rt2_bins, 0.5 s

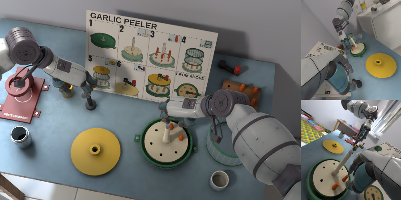R 575 -256 81, 5 14 -99, 19 97 14, 25, tips 22 35 153, 30 80 154, 6 81 154. L 594 66 155, 0 -1 -100, -7 100 -1, 32, tips 22 -32 153, 30 -84 154, 6 -85 154. Camera 33 -260 1387, 42 7 -91, 16 -99 0

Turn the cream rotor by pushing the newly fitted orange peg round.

0 127 117 116 128 128 128 201 128 128 128 128 128 128 128 128 128 128 128 128 128 128 128 186 128 128 128 128 128 128 128 128 128
